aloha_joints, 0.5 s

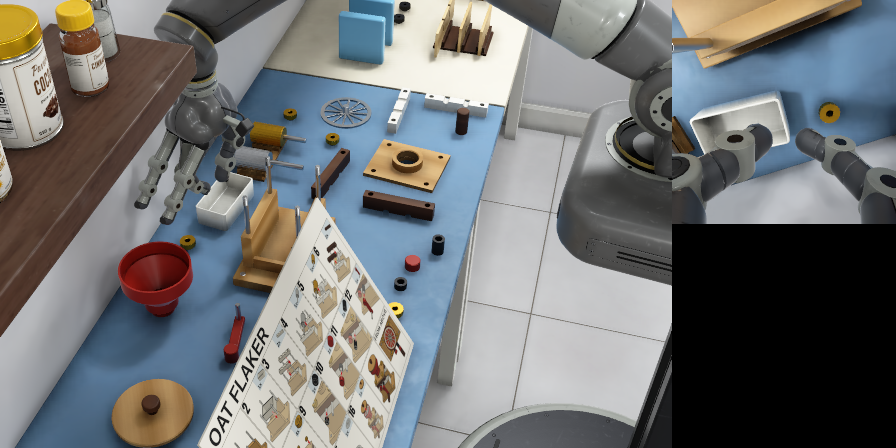R joints -6 57 -1 70 -15 63 -85, 733 67 123, -3 1 -100, 31 95 0, 17, tips 0 -21 176, 30 125 157, 0 19 178, -30 124 157. Torso joints 907. Base. Camera 89 1090 1098, 28 -68 -67, -93 -38 -1
[-0.107, 1.003, -0.021, 1.221, -0.263, 1.106, -1.482, 0.11, 0.000, -0.021, 0.176, 0.030, 0.125, 0.157, 0.000, 0.019, 0.178, -0.030, 0.124, 0.157, 0.907, 0.000, 0.000, 0.000]

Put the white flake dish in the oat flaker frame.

[-0.069, 1.067, 0.041, 1.183, -0.325, 1.038, -1.718, 0.12, 0.000, -0.021, 0.176, 0.030, 0.124, 0.157, 0.000, 0.019, 0.178, -0.030, 0.124, 0.157, 0.907, 0.000, 0.000, 0.000]
